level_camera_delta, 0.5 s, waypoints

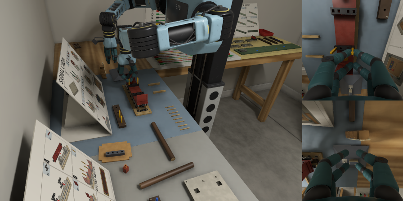R -204 488 1072, 1 100 0, -37 0 93, 15, tips 19 -16 131, 19 16 131, -19 15 131, -19 -16 131. L -95 501 895, 3 100 -4, -94 2 -35, 0, tips 19 8 131, 19 -9 131, -19 -4 131, -19 8 130. Base. Camera 588, 3 58 82, 100 -4 0

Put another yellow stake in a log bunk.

R500500500501501501501t500499500i500500500m500500500r500500500 L500501500500500500509t500506500i500494500m500494500r500506500 B500500500
